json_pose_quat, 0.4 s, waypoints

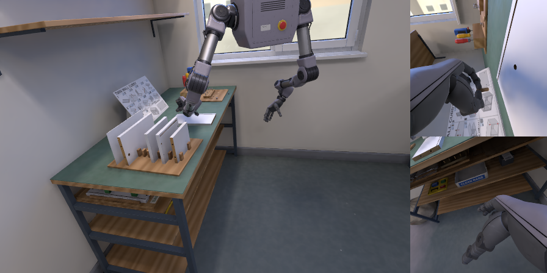R 146 -159 737, -69 36 -63, 69 60 -41, 96, tips 15 -12 123, 26 105 124, 5 106 125, -16 106 122, -40 102 103. L 327 482 871, 44 75 -48, -90 38 -23, 0, tips 15 -37 108, 21 -53 109, 5 -45 63, -12 -43 56, -28 -40 51. Base. Camera -1157 625 1417, 86 -19 -47, -27 -96 -11
{"right": {"position": [0.146, -0.159, 0.737], "rotation": [0.429, -0.450, -0.783, 0.017], "gripper": 0.096, "thumb": [0.015, -0.012, 0.123], "index": [0.026, 0.105, 0.124], "middle": [0.005, 0.106, 0.125], "ring": [-0.016, 0.106, 0.122], "little": [-0.040, 0.102, 0.103]}, "left": {"position": [0.327, 0.482, 0.871], "rotation": [0.470, -0.521, 0.686, 0.193], "gripper": 0.000, "thumb": [0.015, -0.037, 0.108], "index": [0.021, -0.053, 0.109], "middle": [0.005, -0.045, 0.063], "ring": [-0.012, -0.043, 0.056], "little": [-0.028, -0.040, 0.051]}, "base": [0.000, 0.000, 0.000]}

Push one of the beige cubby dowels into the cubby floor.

{"right": {"position": [0.147, -0.159, 0.737]}, "left": {"position": [0.327, 0.483, 0.871], "rotation": [0.470, -0.521, 0.686, 0.192], "thumb": [0.017, -0.044, 0.105], "index": [0.020, -0.046, 0.105], "ring": [-0.012, -0.042, 0.056], "little": [-0.027, -0.039, 0.052]}, "base": [-0.053, -0.013, 0.000]}
